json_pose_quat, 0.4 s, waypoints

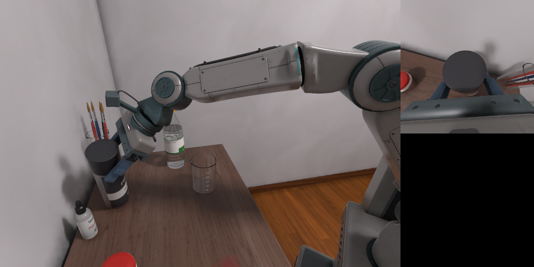R 394 -642 970, 51 -50 -70, -47 -84 26, 67. Camera 592 -248 1245, -73 -51 -46, -56 83 -2
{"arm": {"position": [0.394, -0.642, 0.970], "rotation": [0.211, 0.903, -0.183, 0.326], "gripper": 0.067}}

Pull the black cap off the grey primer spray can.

{"arm": {"position": [0.414, -0.605, 0.958], "rotation": [0.330, 0.891, -0.129, 0.284], "gripper": 0.057}}
